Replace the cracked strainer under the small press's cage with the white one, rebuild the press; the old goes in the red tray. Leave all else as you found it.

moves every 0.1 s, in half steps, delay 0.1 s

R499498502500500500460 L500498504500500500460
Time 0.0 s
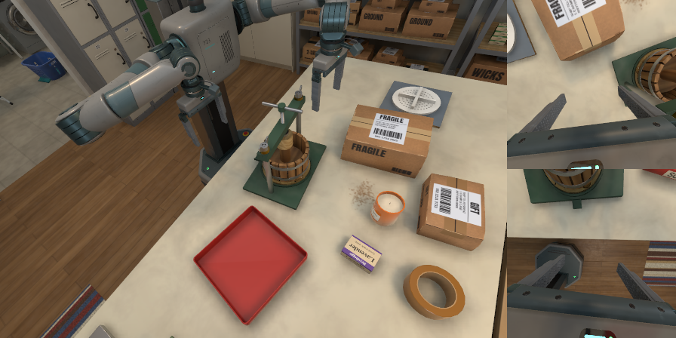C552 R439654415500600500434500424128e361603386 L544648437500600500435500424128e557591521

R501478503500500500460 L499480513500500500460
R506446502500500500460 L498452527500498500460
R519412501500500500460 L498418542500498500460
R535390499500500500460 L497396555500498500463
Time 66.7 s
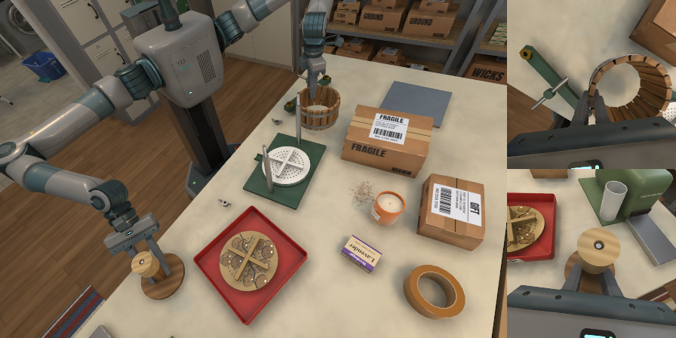C552 R408677298532577444413500451035e308616368 L534658461500600501518501402011e553575541

L499360502e471444518
L499360502e471446514
L499358502e470446509
L498358499e468448504
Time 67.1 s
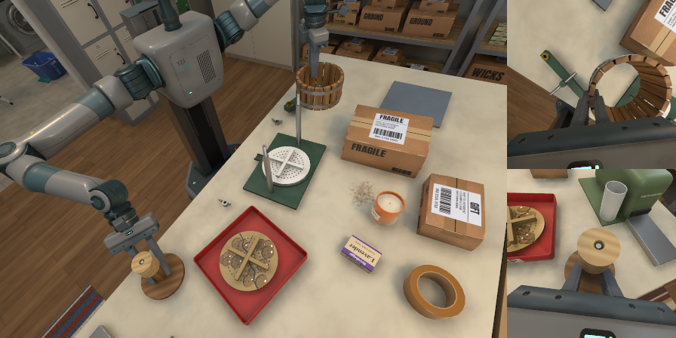C552 R408677298532577444413500451035e309616368 L534635461500600501518501402011e549565544

L493360495e467446497
L485362489e463446485
L467372476e459442468
L450384460e453442451
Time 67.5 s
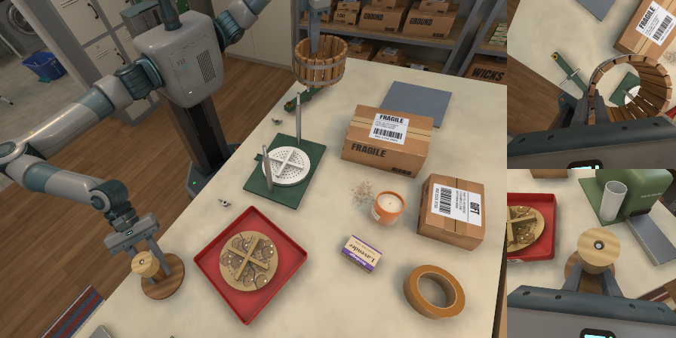C552 R408677298531577444413500451035e309616368 L533611459500600501518501402011e543556543

L429410441498498499500e452444433
L413436427e450448421
L402466418e451458413
L397486414e450466410
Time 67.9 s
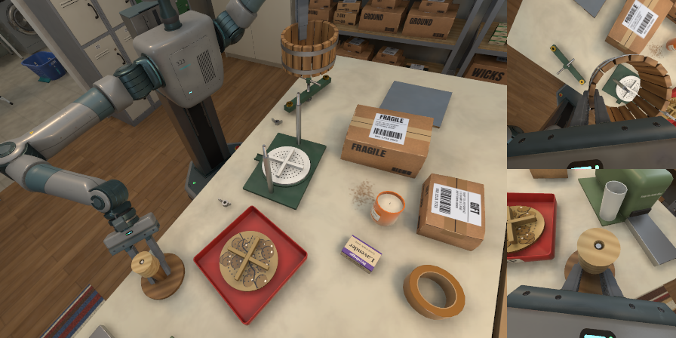C552 R408677298531577444413500451035e309616368 L521596449500600501519501402011e534546533

L395500414496500500500e451474409
L398506411e450478406
L410510404e449488399
L429514395e450498391
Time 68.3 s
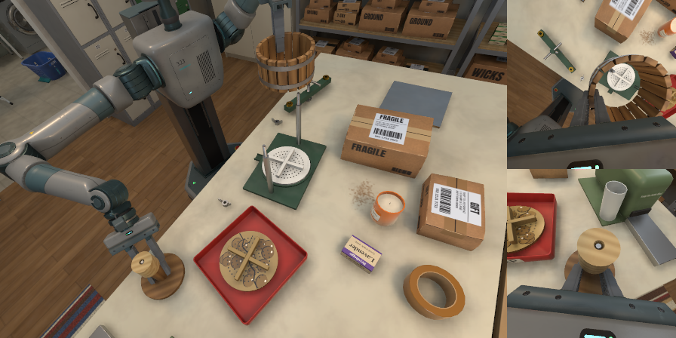C552 R408677298531577444413500451035e309616368 L503597433500600501519501402011e525540517

L467524387e461518389
L501540388e476532395
L519570413e499544419
L520600446e516548446
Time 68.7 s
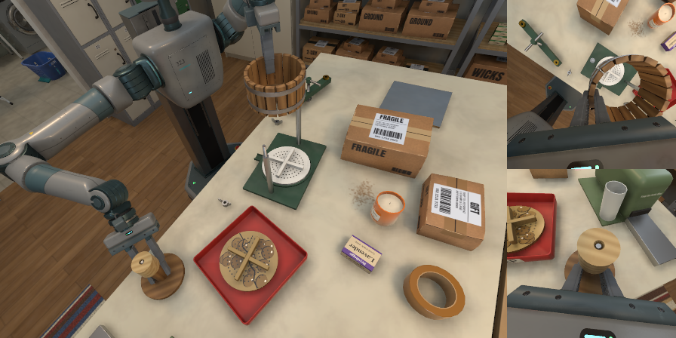C552 R408677298531577444413500451035e309616367 L497602413500600501519501402011e518542498

L512622475e530548469
L507630494e534546480
L504634502e535546482
L502634505e532548481
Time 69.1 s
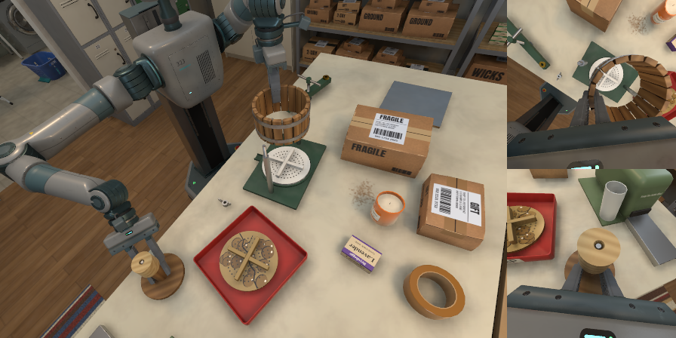C552 R408677298532577444413500451035e309616368 L499623408500600501519500402011e521549490

L500634504498498499500e530552475
L500630504e527554472
L499616502e522550472
L500596504e518544477
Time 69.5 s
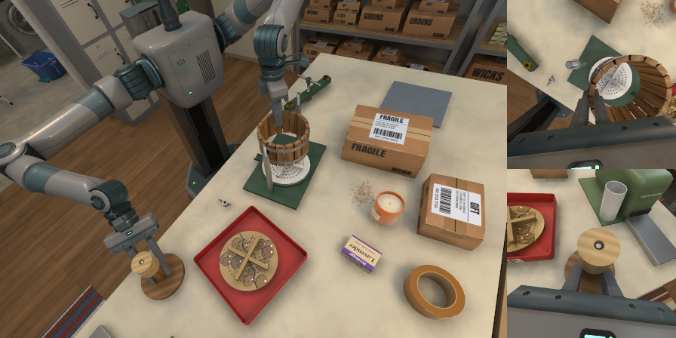C552 R408677298532577444413500451035e309616368 L499647408500600501520501402011e527558487

L498560504e511528485
Le505514493
hold
hold
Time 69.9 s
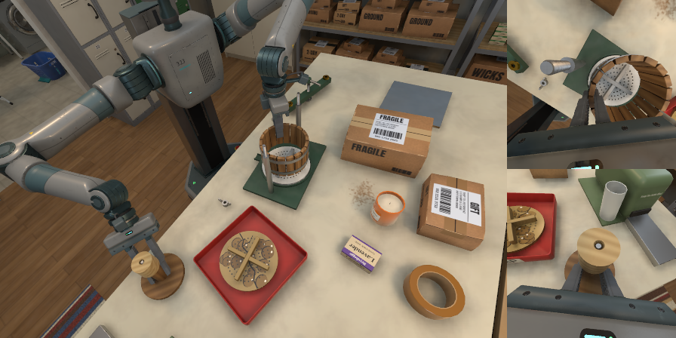C552 R408677298532577444413500451035e308616368 L499658408500600501520501402011e529563484

L501494503496500500500
hold
hold
L502508501
L504522500
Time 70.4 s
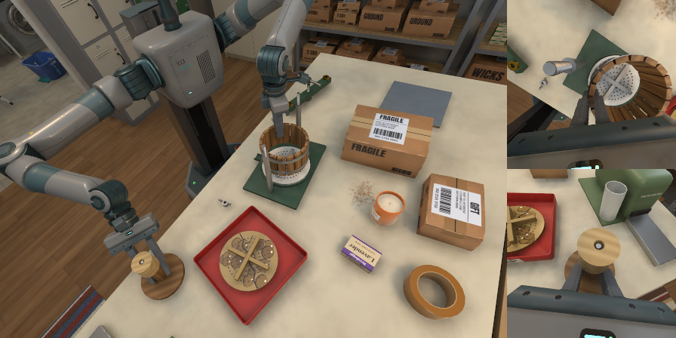C552 R408677298532577444413500451035e309616368 L499658408500600500520500402011e529563484

L504532500
L502532501
L501528503
L501524503
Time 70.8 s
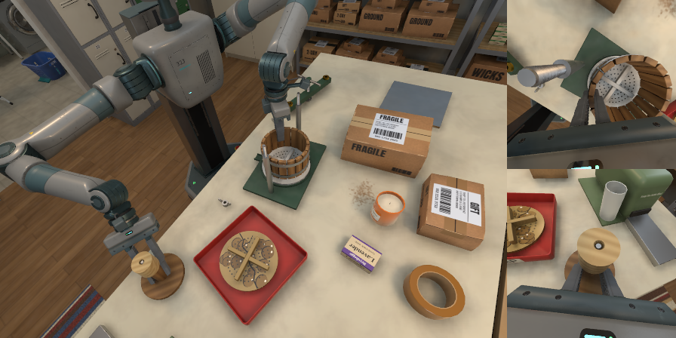C552 R408677298532577444413500451035e309616368 L500663408500600500520500402011e530566483

L499514502
L499504502
hold
hold
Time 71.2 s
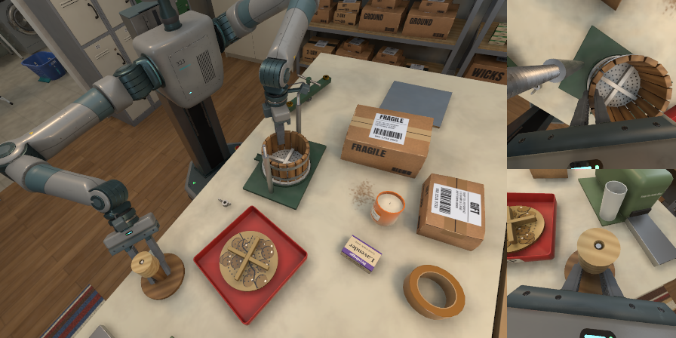C552 R408677298532577444413500451035e309616368 L500666408500600500520500402011e531568482

L501500503500500500524
hold
hold
hold
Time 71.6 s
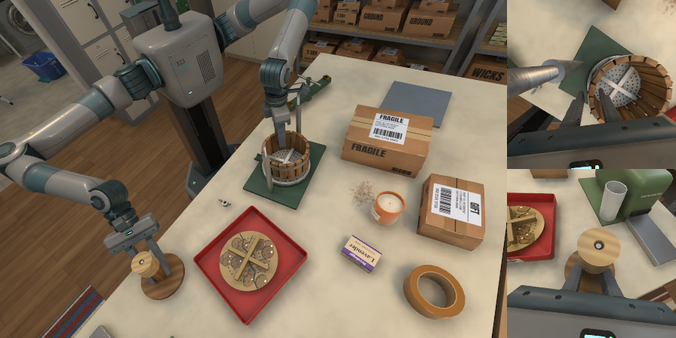C552 R408677298532577444413500451035e309616368 L500666408500600500520500402035e531568482

R501494503 L499494502
R501478503 L499466502e491482505
R501456503 L499432502498502499514e488468514
R501418503498496499500 L498398504498506499500e485456522
R503390508498492499500 L501386509500512500500e489458526
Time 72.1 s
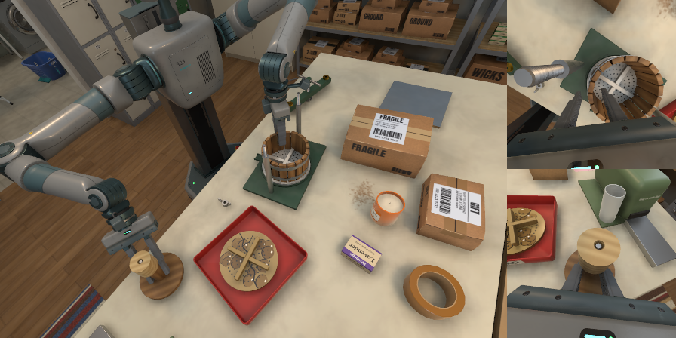C552 R408674297531577444413500451035e309615368 L500660408500600500519499402049e530565483

R514378523498486499500 L510400528500522500500e504468538
R531388545500484500500 L524428553500532500500e523480555
R552418573500482500500 L539464585500540500500e543496578
R569448595500482500500 L551490607500542500500e558506595
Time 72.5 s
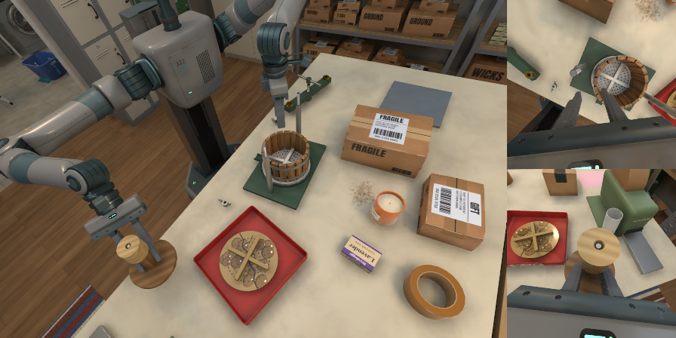C552 R411655302536577447417500444035e308612368 L502644413500600499506499400049e530559490

R576472609500482500500 L556506622502544501500e564516606
R578480614500482500500 L555510624502544501500e562522612
R578484616500482500500 L554512626502544501500e556528616
R578484616500482500500e549470475 L554512626500544500500e553534619
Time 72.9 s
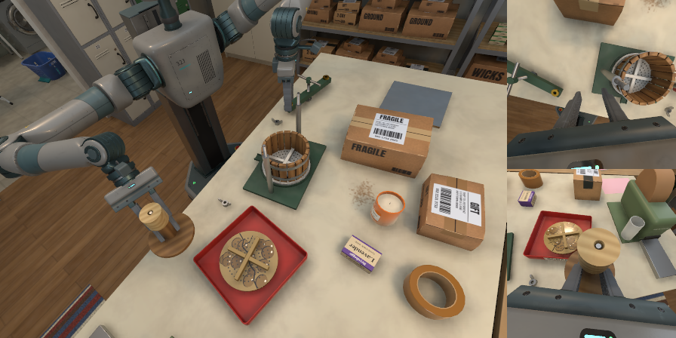C552 R424650320541577451423499436035e312609366 L511645433500600499479499402049e540560509

R578484614500484500500e557464472 L556512627500542500500e547538623
R578484614500484500500e566460471 L556512627502542501500e542542625
R578486616500484500500e573462470 L557512625502542501500e533548626
R578486616500482500500e581460471 L555512624503544499500e527552628
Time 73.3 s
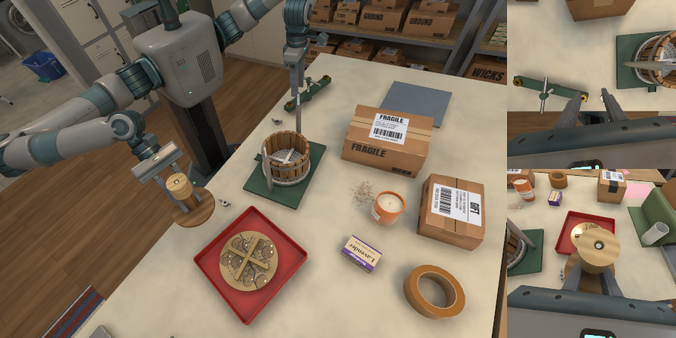C552 R438648339546576454430499429035e321603361 L521647454499600499455499411049e549566532

R578486616500482500500e589458472 L555512624501544498500e520556631
R578484614500482500500e599456474 L553512623501544498500e511558630
R584482612501482498500e607454477 L549510611500538500500
R588482607501480498500e617454483 L539508594502532501500
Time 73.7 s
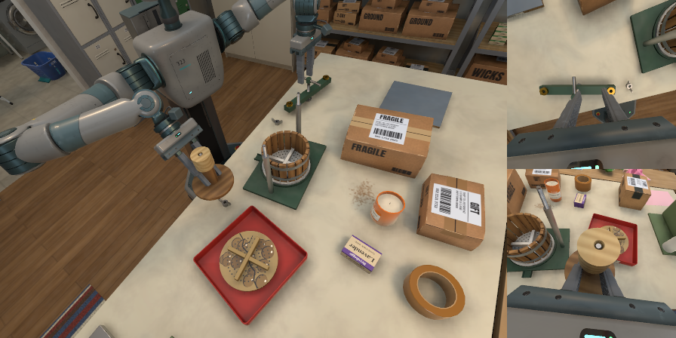C552 R451646359550576459438499422035e336596356 L530649475500600499433499426049e553576555

R595480600502480501500e623454486 L525506560502520501500
R602478589502482501500e629458490 L511502531503510499500
R610476575501484498500e633462498
R614476564501484498500e627462507
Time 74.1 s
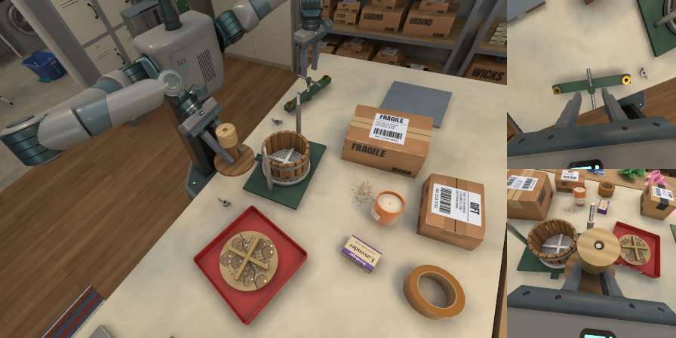C552 R468642376554577465447499415035e357588354 L535650485499600499425499434049e552583569

R619472551501484498500
R624470545500482500500 L497498501
R627474539499482497500
R621486537499480497500
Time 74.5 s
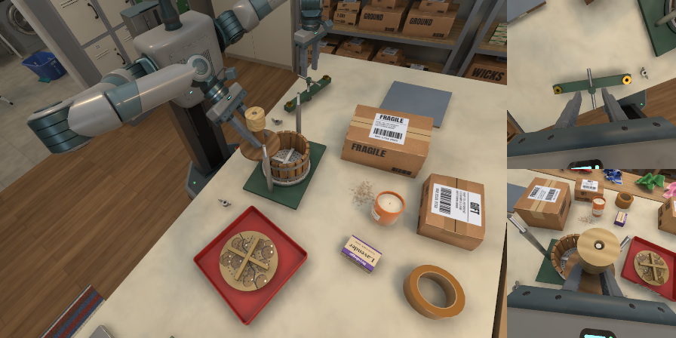C552 R489638385557577471455499411035e379582356 L535650485500600500425499434049e552582569

R593514525499482497500
R560538518499486497500
R526538506
R506522502501496498500
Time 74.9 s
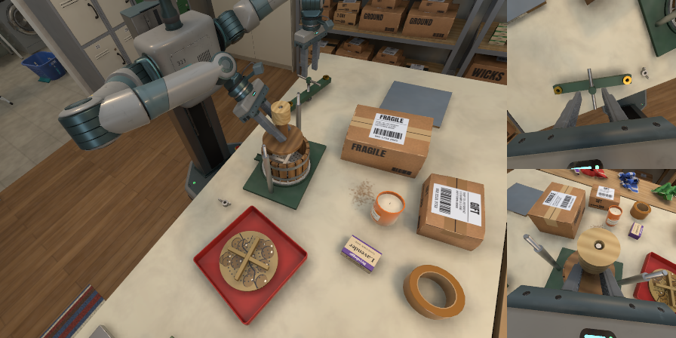C552 R506643389560577477464499407035e395585358 L535651485499600500425499434049e552582569

hold
R496498500
hold
hold
hold
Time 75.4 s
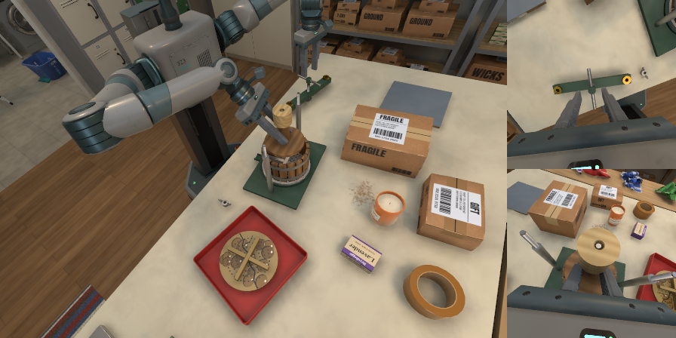C552 R506644389560577477465500406035e395586357 L535650485499600500425499434049e552582569

R496498498 L496498498
R494498498 L494498498
hold
hold
hold
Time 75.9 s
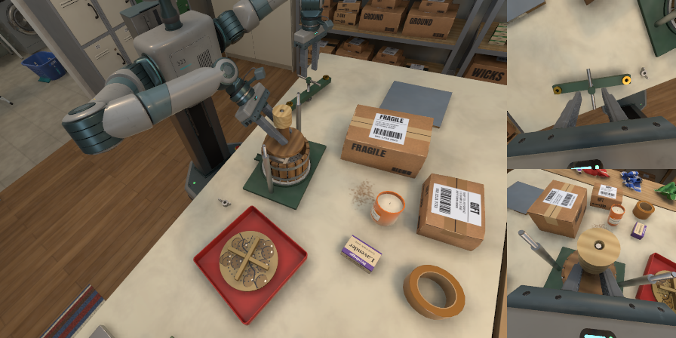C552 R506644389560577477465500406035e395586357 L535651485499600500425499434049e552582568

hold
R497510501e503504499
R497526501e505512498
R497538501
R497546503 L497502501
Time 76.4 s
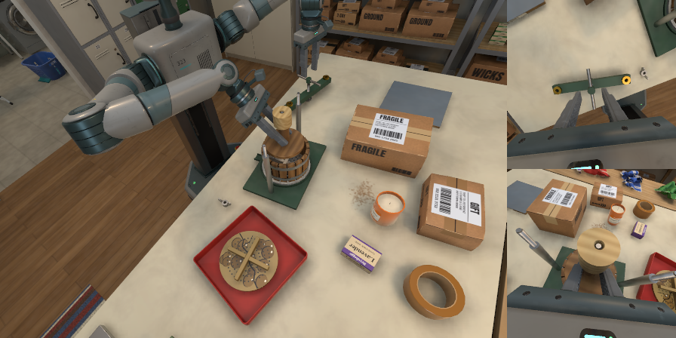C552 R506646389560577477465500406035e395586357 L535651485499600500425499434049e552582568

R497558501 L497524501
R495570502 L497550503
R496572500 L497566503
R497562501 L497566501
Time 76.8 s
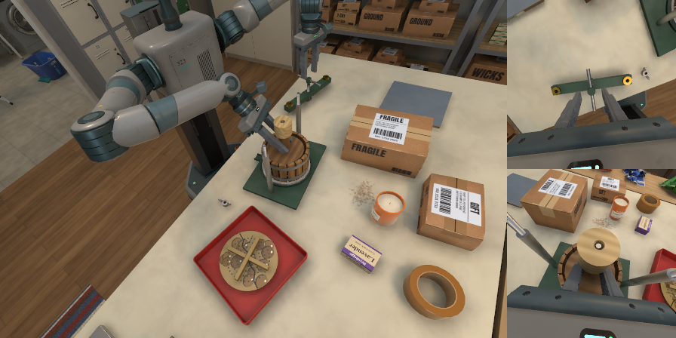C552 R506656389560577477465500406035e396593356 L535654485499600500425499434049e553584568

R497548501 L496552500
R497534503 L496536500
R497518503 L496520500
hold
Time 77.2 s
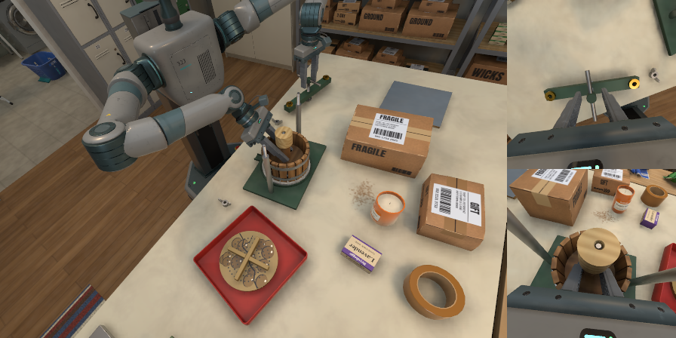C552 R506666389560577477465500406035e398599355 L535664485499600500425499434049e554588567

hold
L497498501501500498460
L497498501501500498460
L497498501500500500460
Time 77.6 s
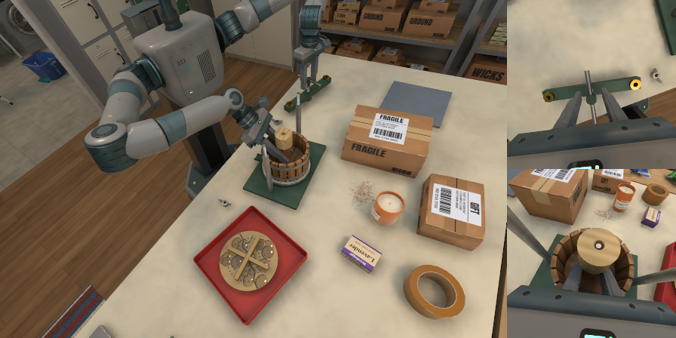C552 R506667389560577477465500406035e398600354 L534666485500600500425500434041e555589567

hold
hold
hold
R496500498500500500517
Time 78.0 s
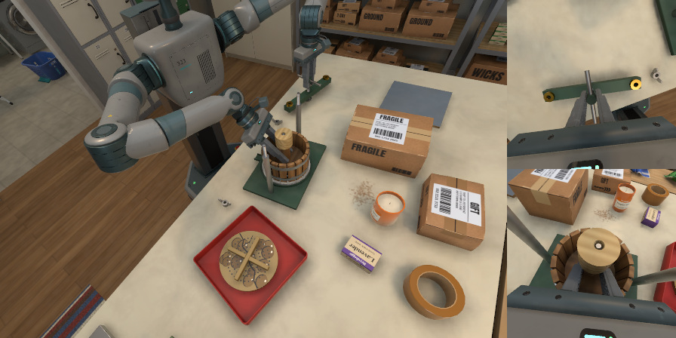C552 R506667389560577477465500406035e398600354 L535666485500600500425500434021e555589567

hold
hold
R497498501
R487484505 L498486499
R469460513 L498466499e494480498
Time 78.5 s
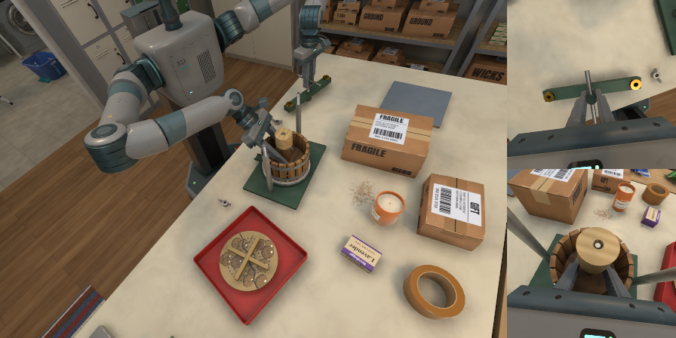C552 R505667389560577477465500406052e398600354 L535666485500600500425500434021e555589567

R449432520 L496438498500498500500
R432414524e450438501 L493412495499496497500
R425404525500500500494e446432506 L481402479499494497500
R429398525502500505500e448424511 L465410453499492497500
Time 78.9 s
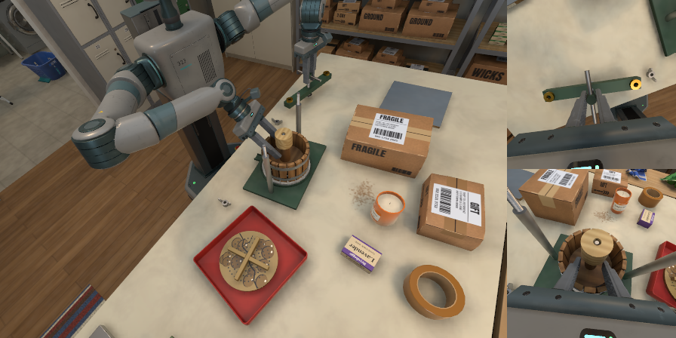C552 R499658392560577477465500406052e393594354 L535658485499600500426500433021e553585568

R436412508505502513500e452432513 L449426429500492500500
R440440484512504524500 L438440414500492500500
R434484456515506532500 L434446408500492500500
R424526437515506537500 L434448408500492500500
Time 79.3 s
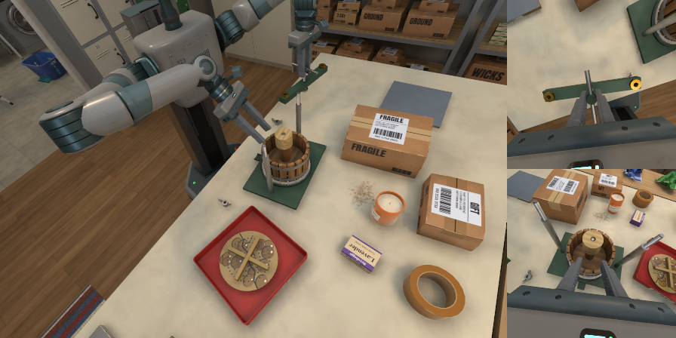C552 R487643394555581479464500407046e383582356 L528646475500600500429500430021e552574556

R416556425515506537500 L434446408498492499500e472440394
R412572419515504537500 L433446410498492499500e467442396
R411574418516506535500 L433446410498492499500e462446398
R411574418516506535500 L434448412500492500500e460452397
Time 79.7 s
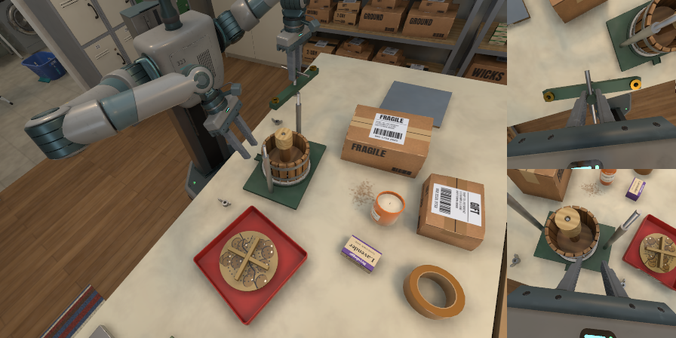C552 R473652379533593486461501408046e372587353 L515636457500600500433500426021e546561533

R411572418515506537500 L437448411500492500500e455456399
R412572419515506537500 L437446411498492499500e452460402
R416566425514506534500 L442444409498492499500e448464405
R426558433512504529500 L449442410498492499500e447468409
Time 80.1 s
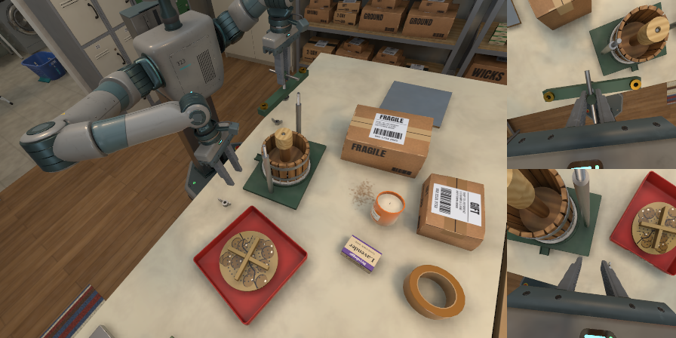C552 R460663367515599494458501409046e366592352 L506629443500600501437500423021e540555520

R444540451508504523500 L456436408498490499500e443472412
R469522474 L467432406498490499500e444476416
R488506493 L478428407498492499500e443482418
L490424409498492499500e444486421
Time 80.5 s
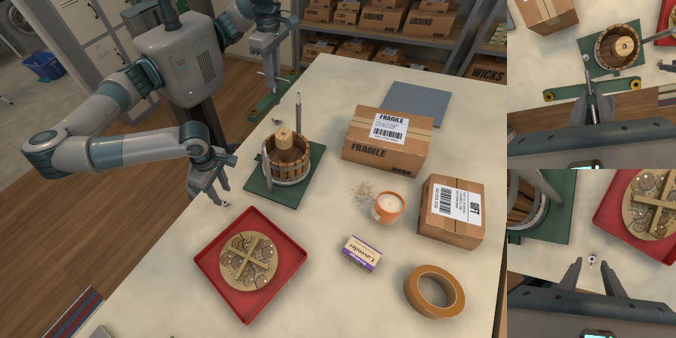C552 R449672357500600501455501410046e364597351 L497618424500600501442501419021e528549501

L500422411498492499500e443492423
L511420411498492499500e443498423
L516418414498492499500e439502421
L520418415497492501500e435506417
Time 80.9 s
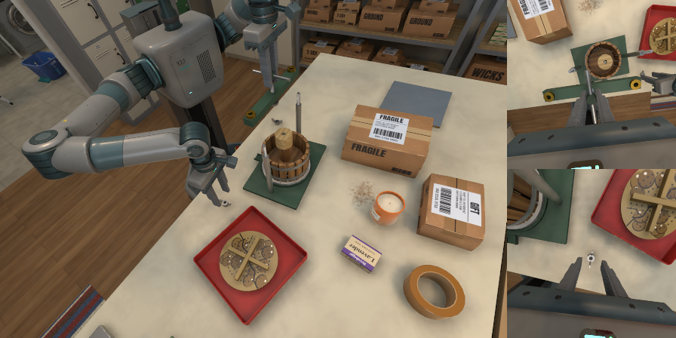C552 R449672357500600500455500410046e364597351 L497607410500600501445501416021e521548491

L521426418498492499500e428514412
L522444420498490499500e427524409
L518480436498490499500e446530426
L511522463498492499500e484528461
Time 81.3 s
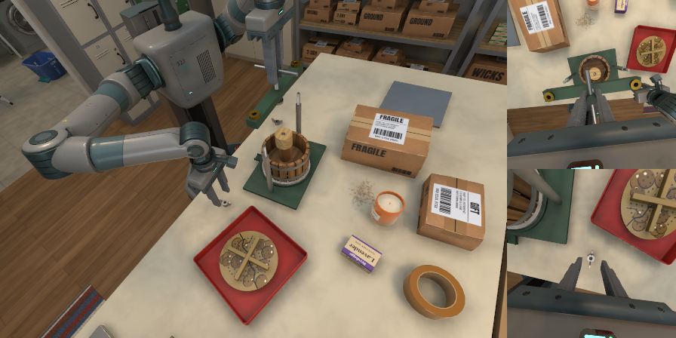C552 R449672357500600500455500410046e364597351 L501595395500600501449501414021e509549477

L506552490e517524490
L505562504498498499500e529520503
L503548508e523518501
Le509514495
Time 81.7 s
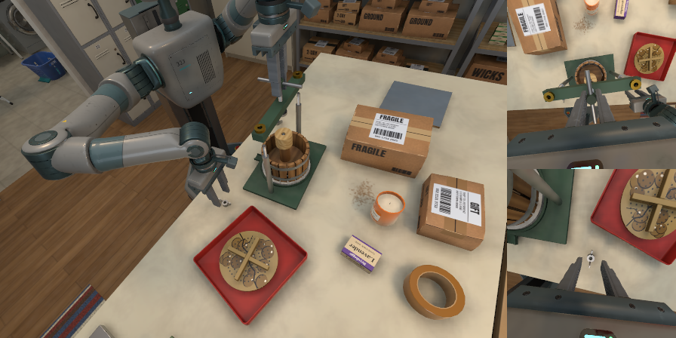C552 R449672357500600500455500410046e364596351 L502602390500600500452500412021e509553474

hold
hold
L498494506
hold
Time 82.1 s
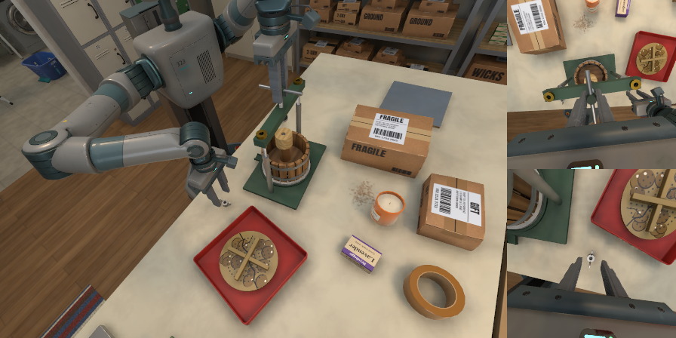C552 R449672357500600500455500410046e364597351 L502606390500600500452500412021e511554474

hold
hold
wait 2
R502496505 L501492507
hold
